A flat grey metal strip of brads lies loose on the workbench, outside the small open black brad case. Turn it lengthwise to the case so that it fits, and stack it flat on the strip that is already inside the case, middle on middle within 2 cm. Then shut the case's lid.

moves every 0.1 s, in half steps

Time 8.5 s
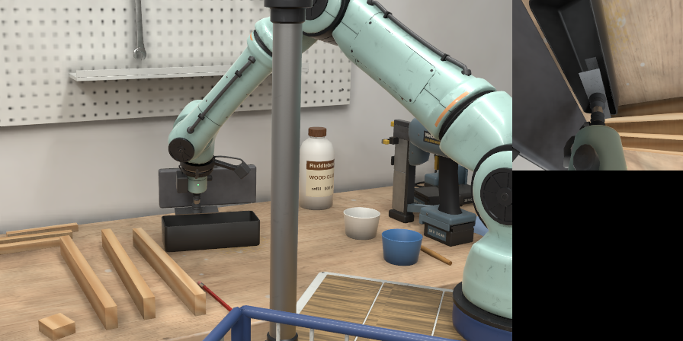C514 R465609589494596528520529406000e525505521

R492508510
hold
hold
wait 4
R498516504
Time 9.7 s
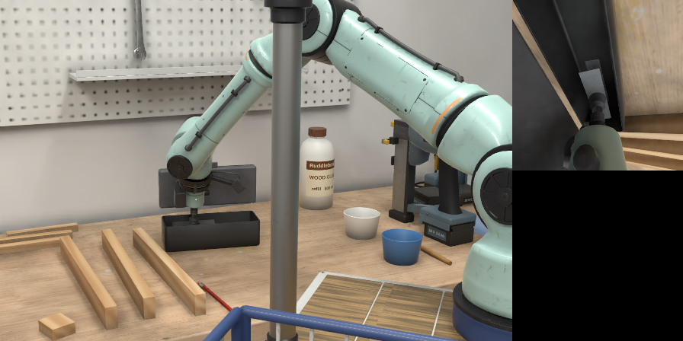C514 R464618592493596528522529407000e522514525

R498536510
R498526507501500501500
R498514504
R500510503
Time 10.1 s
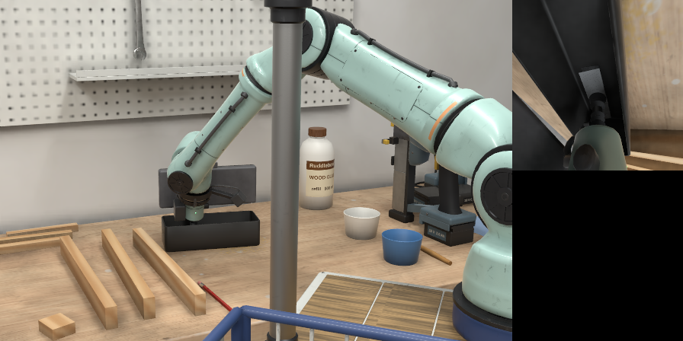C514 R463625594493596529522529407000e521519527

R500508503
hold
R501500499
hold
R499500499
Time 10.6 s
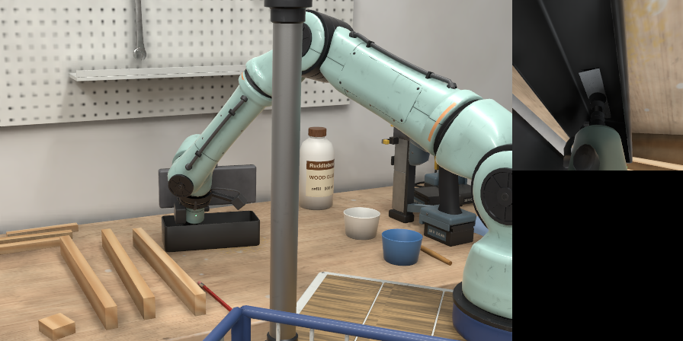C514 R463626594493596529522530407000e520520527

R499500499500500500530
hold
hold
hold
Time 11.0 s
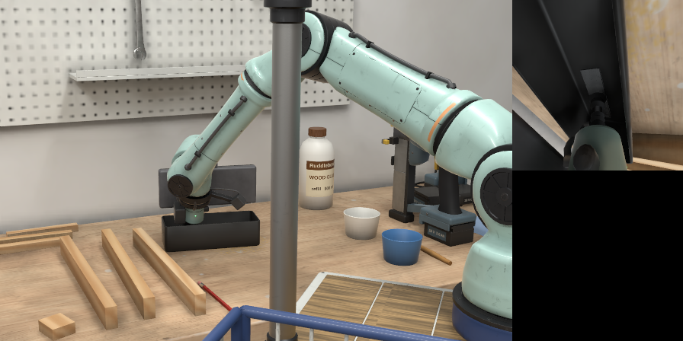C514 R463626594493596529522529407040e520521527

hold
hold
R502494496
R502480493
R503460489
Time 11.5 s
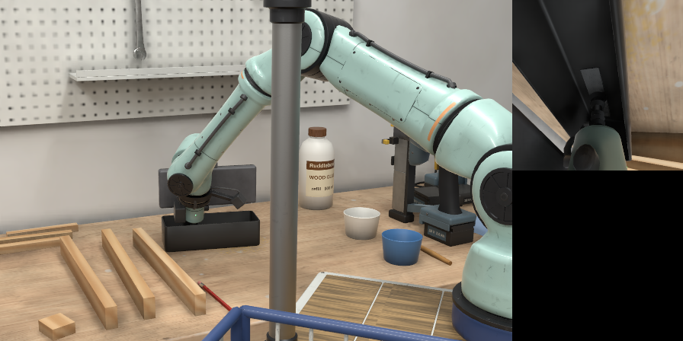C514 R463625594493596528522529407040e521519527

R505434482
R505416479
R502402482
R501396489503500500500
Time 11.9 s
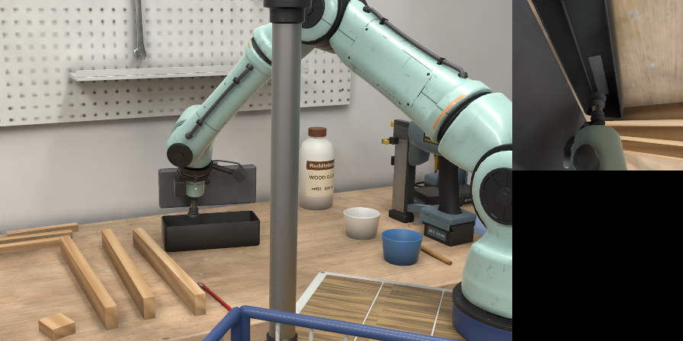C514 R464608590493595529522530407040e525507522

R497396494
R496400501503500500500
R494414517
R490432533503500500500
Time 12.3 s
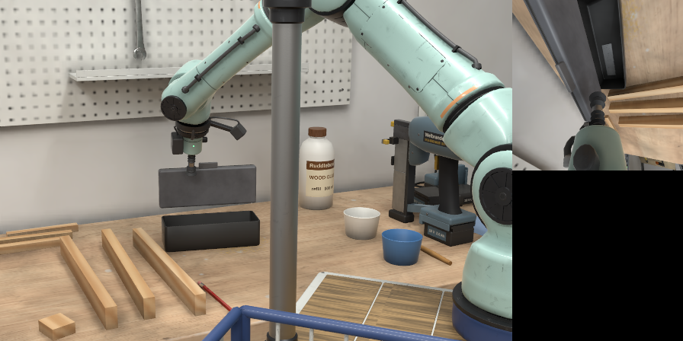C514 R463587592492595531522532408040e530498519

R488462552503500500500
R484486560503500500500
R488508552
R493522536503500500500
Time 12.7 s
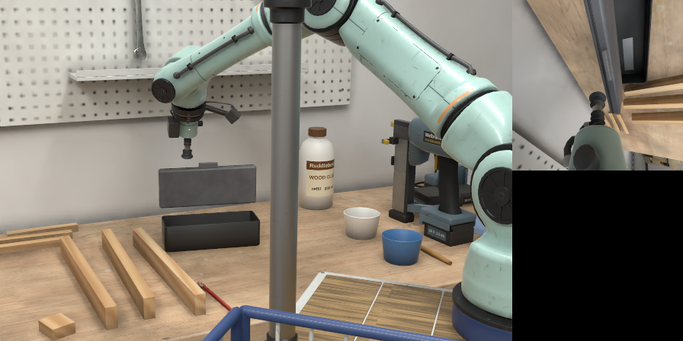C514 R460582602492594532522533408040e528506524

R498532521
R500532508
R499518501
R499504499
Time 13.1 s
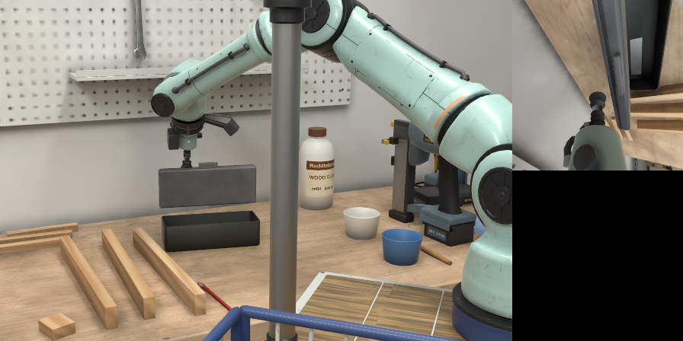C514 R459590607493594533522534408040e526512527

hold
hold
R503496497
hold
hold
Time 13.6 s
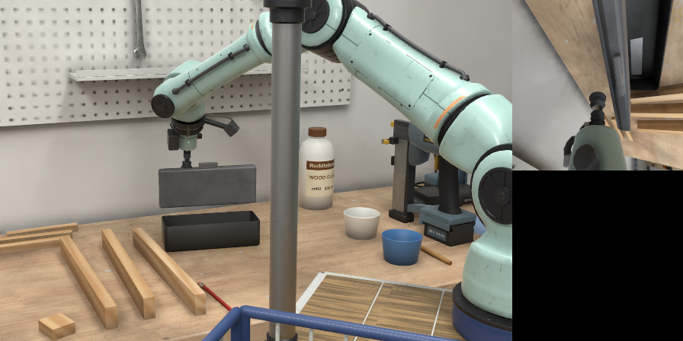C514 R459590607492594533522534409040e526512527

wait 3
R502496496
hold
hold
R500496497
hold
R502496496
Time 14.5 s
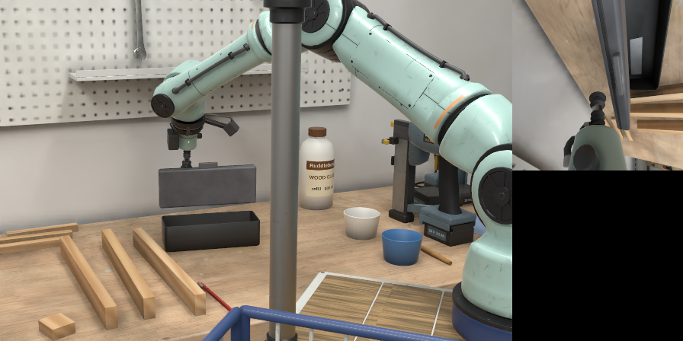C514 R459590607492594533522534408040e526512526

R506498486500502500500
R511500474
R510502464499500501500
R510506461497500500500
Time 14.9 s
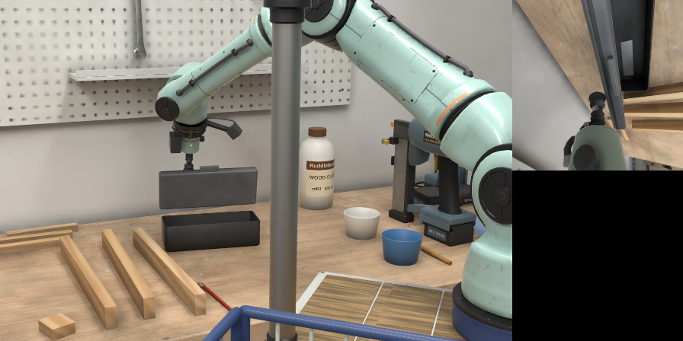C514 R461591601492594532521533408040e527507524

R509516457496500498500
R511528452494500500500
R511536455494500500500
R509544462493500498500
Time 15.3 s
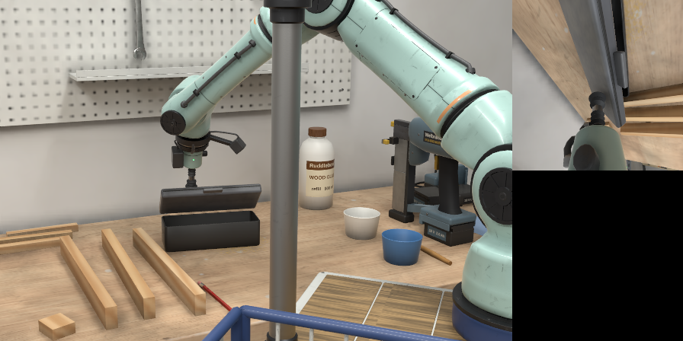C514 R463598592493596529521529407040e527503522

R506544473
R504540483496500498500
R502530490
R502520496497500500500
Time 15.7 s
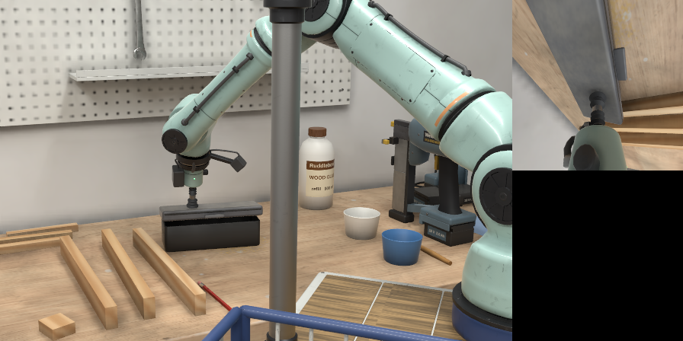C514 R463606589494596526521526406040e526506522

R502512496
R501508499
R501506499
R500504497
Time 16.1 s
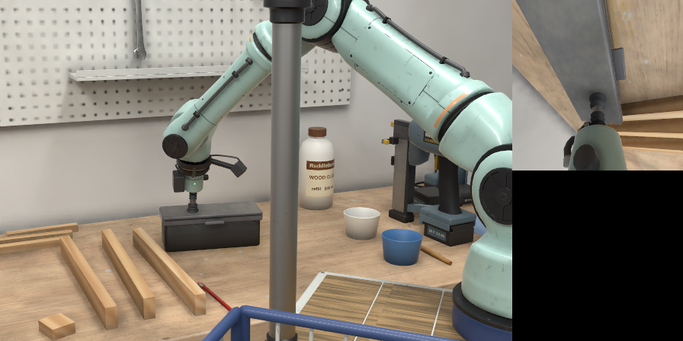C514 R463609589494597525521526406040e525508523

hold
R500496497
R502482496
R503466494
